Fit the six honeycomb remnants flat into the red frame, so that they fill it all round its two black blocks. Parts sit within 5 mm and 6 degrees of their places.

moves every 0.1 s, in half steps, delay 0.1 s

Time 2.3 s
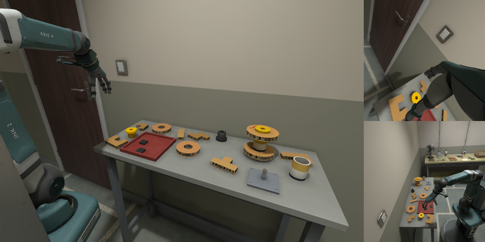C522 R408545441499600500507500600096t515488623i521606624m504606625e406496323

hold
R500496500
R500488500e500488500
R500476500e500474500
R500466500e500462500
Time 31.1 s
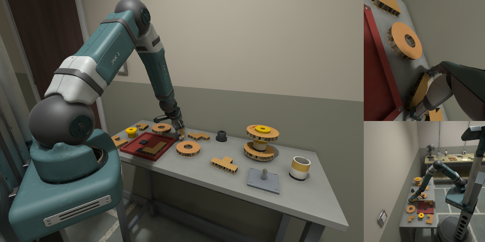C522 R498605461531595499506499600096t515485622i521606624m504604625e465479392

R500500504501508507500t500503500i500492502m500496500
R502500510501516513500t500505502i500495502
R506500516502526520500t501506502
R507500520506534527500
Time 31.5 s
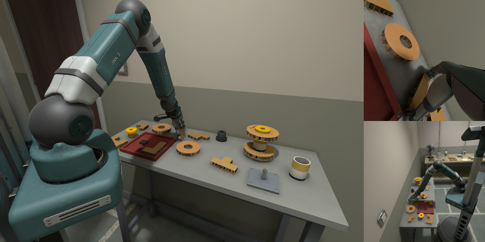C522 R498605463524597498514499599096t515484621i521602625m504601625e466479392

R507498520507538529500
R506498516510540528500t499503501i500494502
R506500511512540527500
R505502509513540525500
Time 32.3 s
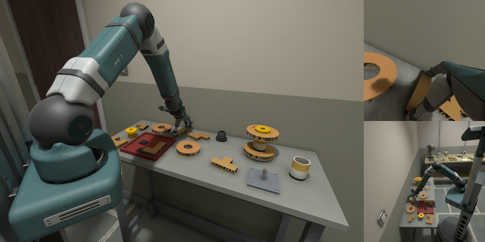C522 R499605468486598513566499575096t515485621i521603625m504602625e468481393

R503502499506512507500t500501500i500499500m500499500
Rt500499500i500501500m500501500
R500500500500500500500t500497498i500503499m500503500
Rt500495497i500506497m500506500
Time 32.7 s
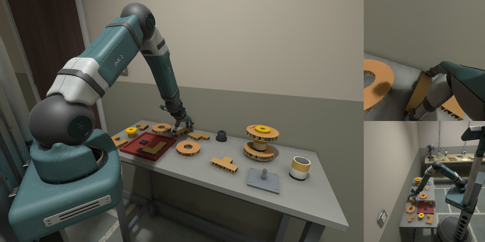C522 R499605468483597518571499570096t515483621i521603625m504602625e469481393

Rt499495497i500513494m500510497
R500500500t500498499i500508496
Rt500502501i500506497
hold
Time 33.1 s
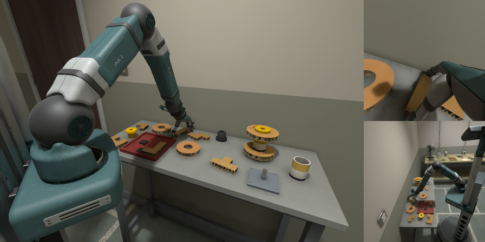C522 R499605468483597518571499570096t515479618i521609623m504612622e469481393

Ri500503498
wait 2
R501502503499496497500
R503502503495492496500t500504503i500493503m500495503
hold
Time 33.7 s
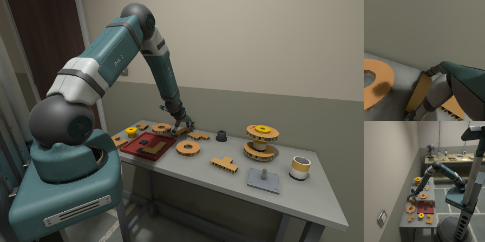C522 R499605468484597518570499571096t515482620i521608623m504613622e469482393

R502500501t500505503m500494503
Rt500502500i500501500m500494501
Rm500494500
Rm500495500
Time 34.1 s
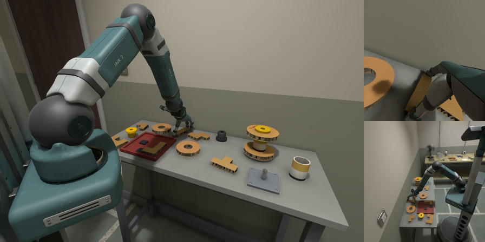C522 R500605469484598516568499573096t515482621i521603625m504606625e469482393

Rm500495500
Rm500494500
Ri500501499
Rt500507502i500494502m500498501
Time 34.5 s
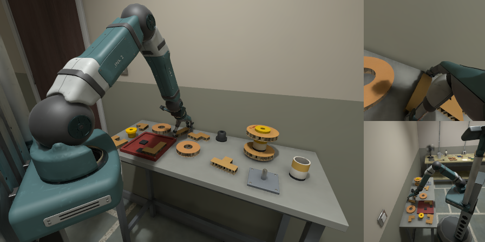C522 R500606469484598516568499573096t515483621i521604625m504601625e469482393

Rt500516504i500489503m500496501
Rt500522505i499484504m500493501
R500500500500500500500m500491501
Rm500491500
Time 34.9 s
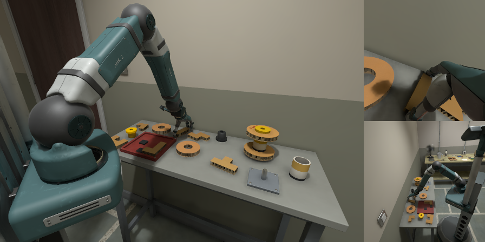C522 R500605469485598516568499573096t515486622i521602625m504601625e469482393

R500500500
R500498500t500521504
hold
R500496500
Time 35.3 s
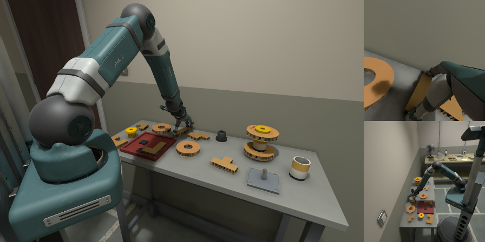C522 R500605469485598516568499573096t515486622i521602626m504600625e469482393

R500494500
R500492500
R500488500
R500476500
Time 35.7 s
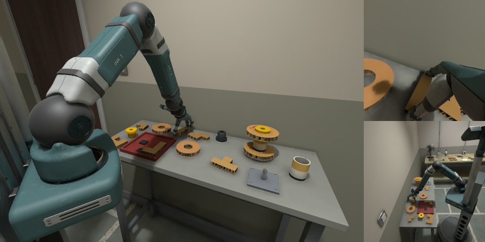C522 R500604469485598516568499573096t515486622i521602625m504601625e468481393

R494466498
R467456486503496499500
R436456472505492498500
R407466462507488499500
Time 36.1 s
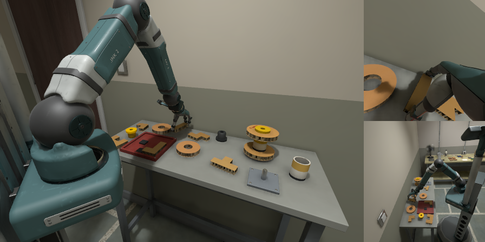C522 R495596467485597517567498574096t515486622i521603625m504601625e466476389

R393480456506486501500
R387492454504484502500
R386498451501482503500
R387506449499480502500
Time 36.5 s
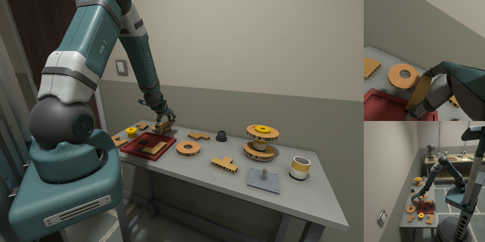C522 R473592457483597519559494581096t515486622i521603625m504601625e456467383

R388512447497480503500t499519503
R394520448494480504500
R406526451494482504500
R434528465497488503500
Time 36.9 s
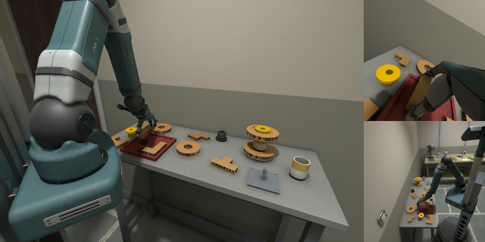C522 R451595446479597514546497589096t515487622i521603625m504601625e447464380

R462528482497492501500
R483518495
hold
hold
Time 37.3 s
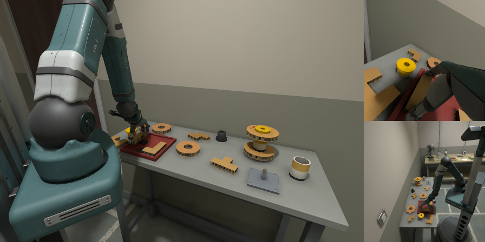C522 R444600442478597512542499591096t515487622i521603625m504601625e444466383

hold
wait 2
R497500501
R497502503502502501500
Rt498517503i500484503m501490501
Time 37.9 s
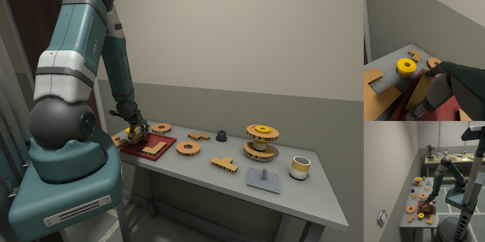C522 R444600442478597512542499591096t515487622i521603625m504601625e444466383

R499502502
R500506500500500500500
R500508500
R500510500
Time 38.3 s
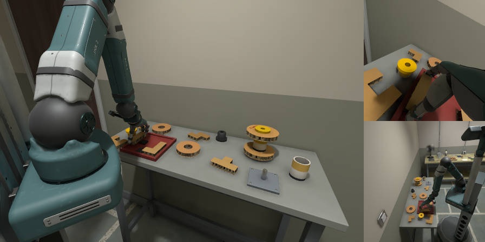C522 R443601442477597512542498591096t514487622i522602625m505602625e444466384

R500512500
R501510498
Rt501516503
R503506499
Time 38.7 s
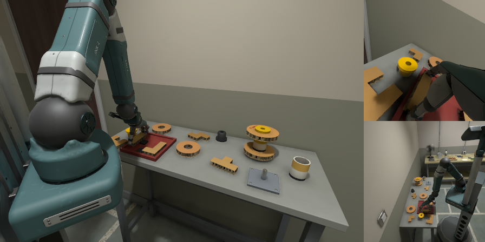C522 R443602443477597512542498591096t513487622i521603625m505602625e444468386

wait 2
R500500500t502516503
R500494500
R503490499
R503486499
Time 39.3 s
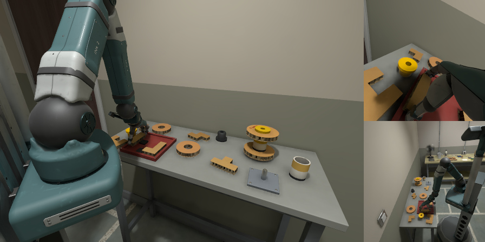C522 R443602443477597512542498591096t516487622i521602625m505602626e444467385

hold
R500496500
hold
hold
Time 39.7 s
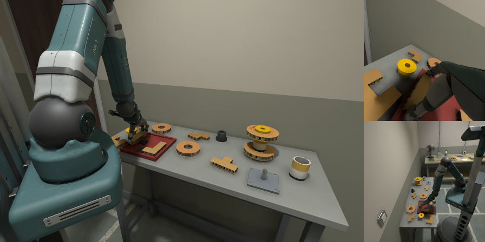C522 R443600443477597512542498591096t516487622i521602625m505601626e444466384

R505500498
R509500495499500497500
hold
R503502499
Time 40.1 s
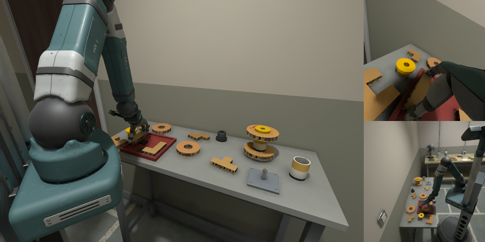C522 R444600442478597512542498591096t516487622i521602625m505601626e444466383

R502506501t498516502i499484503m499489500
R500510500
R501510498
R501508498
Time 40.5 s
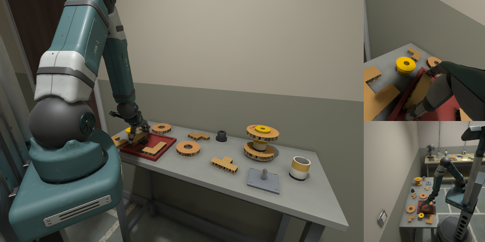C522 R445601442478597512542498591096t516488623i521603625m504602625e444466384

R500506500t498514502i500482504m500488501
hold
hold
hold
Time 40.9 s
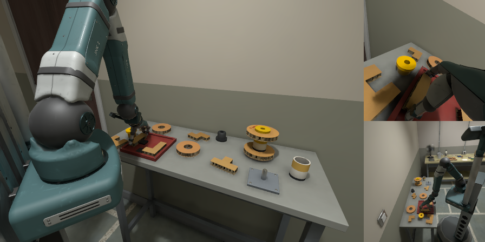C522 R445602442478597512542498591096t516488623i521604625m504602625e445467386

Rt498509502i500486503m500491501
Rt499503501i500495501m500497500
Rt500499500i500501500m500501500
Rt500499500i500504499m500504500
Rt501498499i500506497m500506499
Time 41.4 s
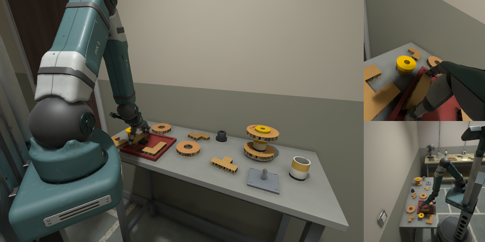C522 R445602442478597512542498591096t516485622i521603625m505602625e445467386

Rt500494497i500509495m500509497
Rt499496498i500505497m500506497
Rt499500499i500504497
hold
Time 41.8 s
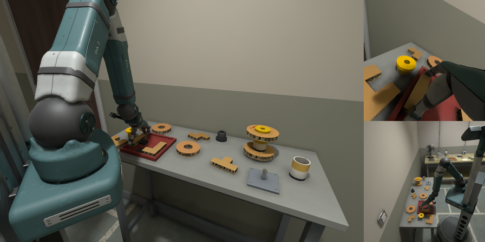C522 R445602442478597512542498591096t516480620i521609623m505611623e445467386

Rt500502501i500503498
hold
Rt500501500
hold
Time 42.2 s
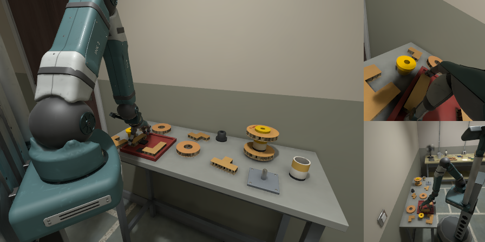C522 R445602442478597512542498591096t515483621i521607624m505611623e445467386

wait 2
R500486500
R500472500
R501466498
R501470498
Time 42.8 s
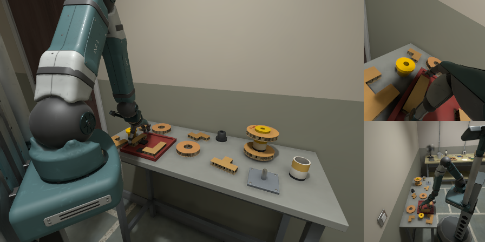C522 R445599442478597512542498591096t516484621i521607624m505611623e444465383

R500482500
hold
hold
hold
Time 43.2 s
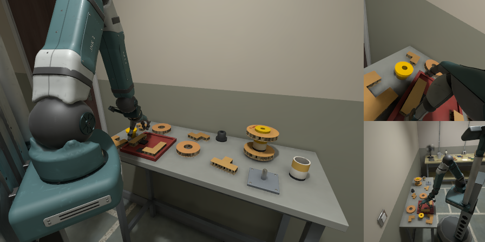C522 R445595442478597512542498591096t516483621i521607624m505611622e444463379

Rm499499500
Ri498502499m499483501
Rt499502501i496501499m500453489
Rt500504502i495499500m502439466
Rm502455457
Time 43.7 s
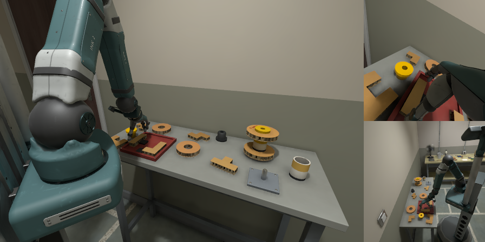C522 R445595442478597512542498591092t515484621i518605624m504577618e444463379

Rm502479468
hold
Rm500498493
Rm500499494
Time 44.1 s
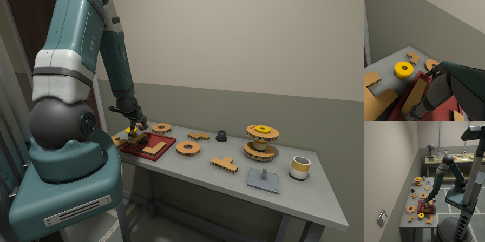C522 R445595442478597512542498591072t516487623i516605624m506544579e444463379

hold
hold
hold
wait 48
R501484503t499509501i499496501
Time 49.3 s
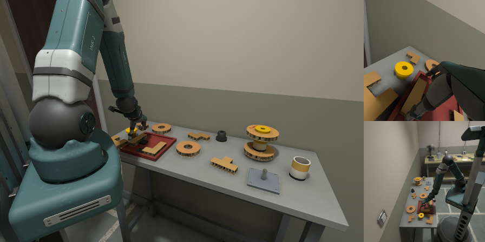C522 R445595442478597512542498591072t516488623i516605624m506543574e444463379

R503468512503500499500t499511502i499489502
R511456540505500498500i500494501
R516454570508500497500i500499499
R513466595506498496500i500504498
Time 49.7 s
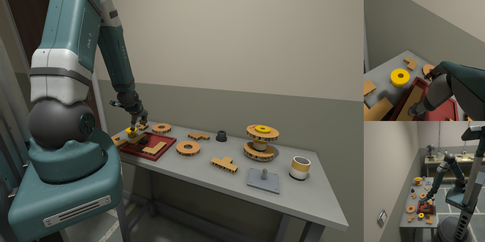C522 R446588448479597514542496591056t515498625i515594627m506543574e444460375

R505484609503494497500
R490504613499492497500i500504498
R477522610494490498500i500504498
R470542596490490498500t500499500i500506499
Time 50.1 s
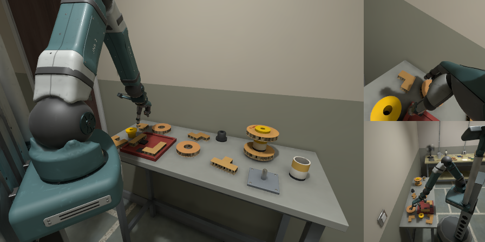C522 R446586471480597514538495592055t515498625i515594627m506543574e444465382

R470556574490490498500t500505501i500502500
R479552543494494499500t500501500i500504499
R488540517i500502499
R497522503i500501499
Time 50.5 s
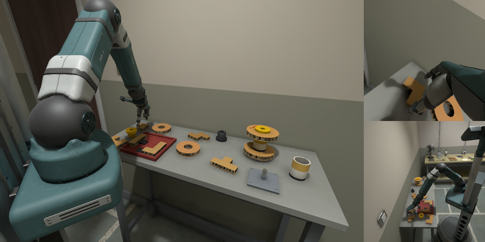C522 R441597484480598506532501595054t515501625i515597626m506543574e442477396

Ri500498499
Rt500503500i500497500
Rt501512501i500489502m500500498
R498502499t500503500i500496500m500501500
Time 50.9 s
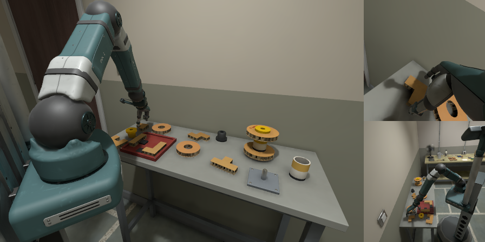C522 R441598485480598507532500595053t515501625i515594626m506543574e442479398

R498512499t500496499i500502499m500500501
R497522501
R499526502
R500524500
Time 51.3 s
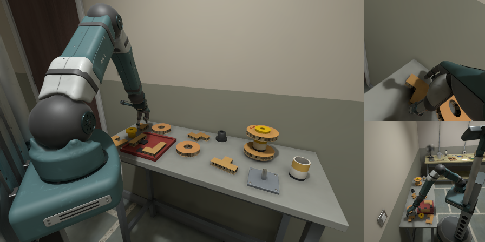C522 R440602485480598507532500595053t515500624i515594625m506543574e442480399

R499514497
hold
hold
Rt500506500i500495500
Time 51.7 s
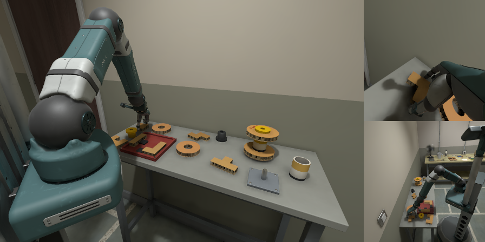C522 R440604485480598507532500595055t515499624i515594625m506543574e442482401

hold
Rt500506500i500495500
Rt500506500i500495500
Rt500505500i500494500
Rt500501500i500499500
Rt500504500i500496500m500500499
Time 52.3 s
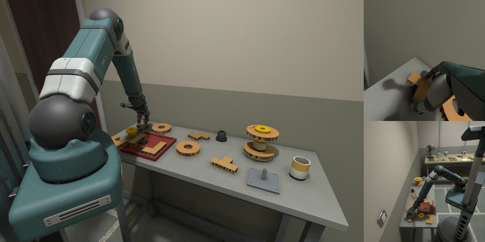C522 R440604485480598507532500595044t515506624i515588625m506543574e442482401

Rt500505500i500495500m500500497
R500498500t500506500
R500486500i500494500m500500497
R503472499m500500497
R510458491m500500497
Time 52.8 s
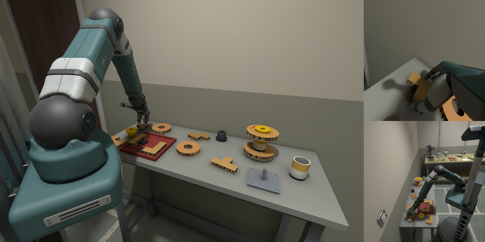C522 R440603485480598507532500595043t515507624i515587625m506543571e442481400

R521450481500502500500m500500497
R542456457499506497500
R560468432499510497500
R560482412499512497500
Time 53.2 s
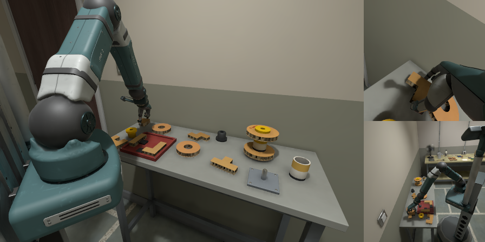C522 R445594480481598507534500594043t515507624i515587625m506544568e444474393

R548494403499510497500
R531504402497506497500
R519512410496504498500
R508518436
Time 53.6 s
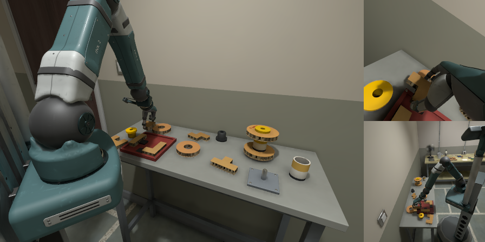C522 R455592460483598508541499591043t515507624i515587625m506543567e447466383

R502518464
R502512486498500499500
R502504496500500500500
hold
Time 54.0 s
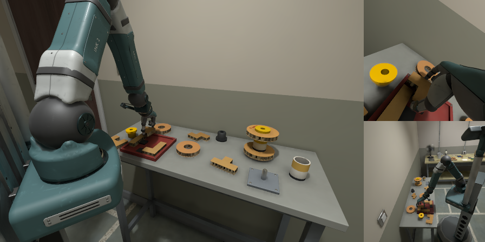C522 R456595451484598507542500591043t515507624i515587625m506543567e448465381

hold
R502504501498500499500
R501506503
R501506503498500499500
